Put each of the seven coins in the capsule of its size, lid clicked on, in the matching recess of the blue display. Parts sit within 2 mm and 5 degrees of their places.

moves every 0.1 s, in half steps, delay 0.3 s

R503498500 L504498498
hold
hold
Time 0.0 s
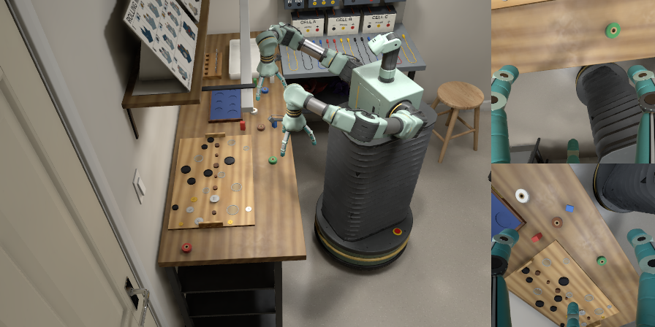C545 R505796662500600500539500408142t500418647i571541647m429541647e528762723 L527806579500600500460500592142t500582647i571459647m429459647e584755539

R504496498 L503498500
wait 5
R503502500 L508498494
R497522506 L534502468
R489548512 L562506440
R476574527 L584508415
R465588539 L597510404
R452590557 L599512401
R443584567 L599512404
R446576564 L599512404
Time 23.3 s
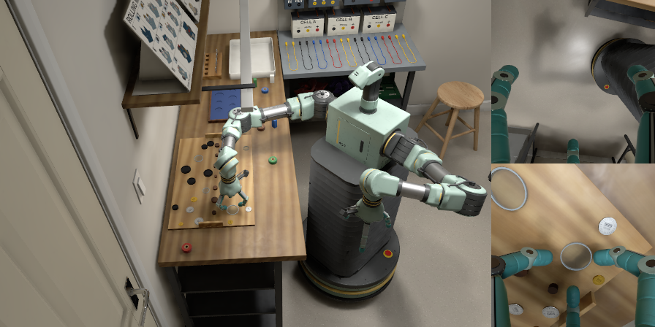C545 R460852540500600501519501402056t500464638i531518638m469518638e473797610 L579812471500600500434500575142t500582647i571459647m429459647e648765463

hold
R501516501
R500532500
R500540500
R499536501
R500524503
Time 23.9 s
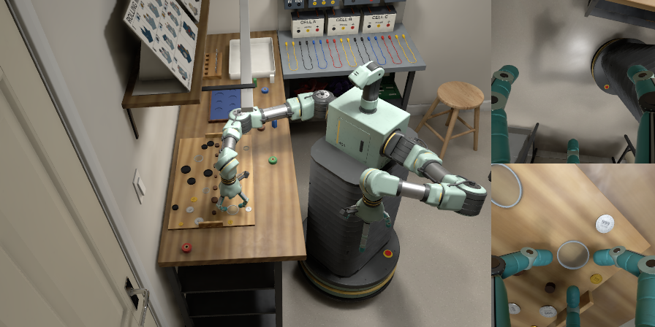C545 R460853540500600500520500402056t500464638i531518638m469518638e473798609 L579812471500600500434500575142t500582647i571459647m429459647e648765463

R502516504
R503508503
hold
R501500501
hold
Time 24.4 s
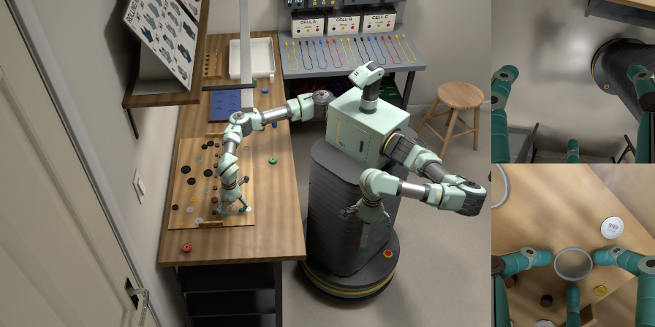C545 R460860540500600500519500402056t500464638i531518638m469518638e473802609 L579812471500600500434500575142t500582647i571459647m429459647e648765463

hold
Rt500505495i496498495m504498495
R501500501
R501502501i496498496m504498496
R501504501i497498499m504498499
Rt500501500i496497500m504498500
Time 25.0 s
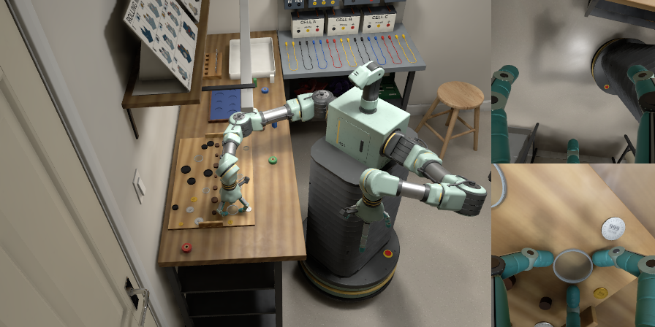C545 R460861539500600500519500402054t500465636i530517636m470517636e473803609 L579812471500600500434500576142t500582647i571459647m429459647e648765463

Rt500502500i496497500m504497500
Rt500503500i500499500m500500499
Rt500500501i497499498m503499498
R500498503t500503499i494496497m507496497
R500494503t500506498i490494495m510494495
R500488503
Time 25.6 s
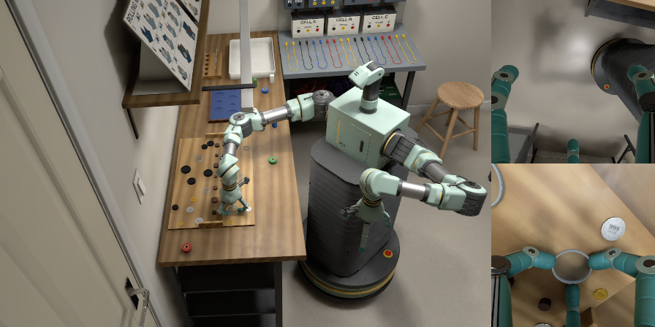C545 R460861539500600500520500402044t500469633i525514633m475515633e473803609 L579812471500600500434500575142t500582647i571459647m429459647e648765463

R500478506m510494495
R501460514t500507497
R500444530
R498444562
R494454597
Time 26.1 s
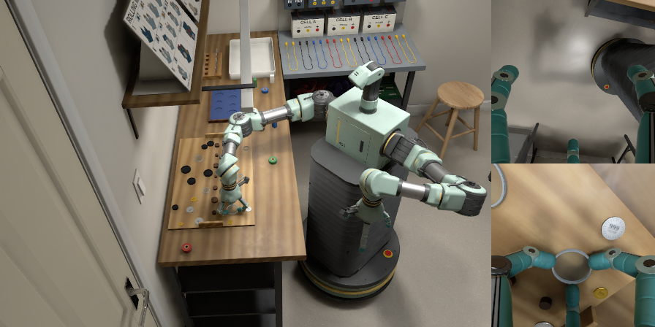C545 R460861539500600500519500402044t500469634i525514633m474514633e473802609 L579812471500600500434500575142t500582647i571459647m429459647e648765463

R493470622
R492484635
R494492639
R494496639
R494498639
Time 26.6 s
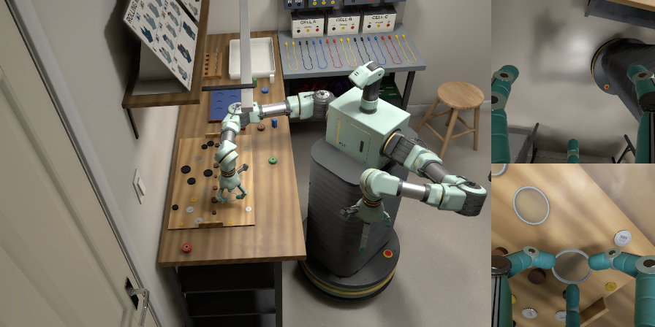C545 R459851552499600500519500402044t500468634i525514633m474514633e471797621 L579812471500600500434500576142t500582647i571459647m429459647e648765463

R494498639
R494498639501500499500
R494498639
R495498638
R495498635
